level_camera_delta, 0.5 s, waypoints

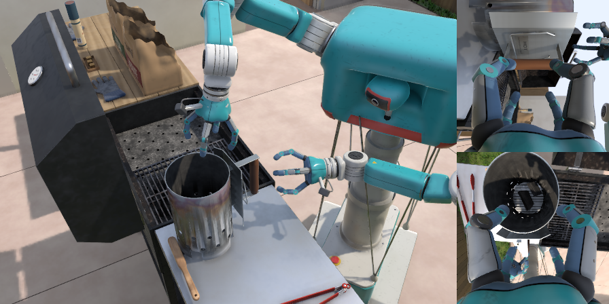R -78 692 808, -18 98 -11, 24 15 96, 95, tips 0 -55 123, 55 0 123, 0 54 123, -54 0 123. L 103 858 851, -100 0 -8, 6 -71 -71, 72, tips 0 43 123, 43 0 123, 0 -42 123, -42 0 123. Camera 1016, -3 67 74, 100 5 0

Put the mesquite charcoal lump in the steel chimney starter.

R500500500500500500501t500500500i501500500m500500500r500500500 L529500502500500500501t500500500i500500500m500500500r499500500
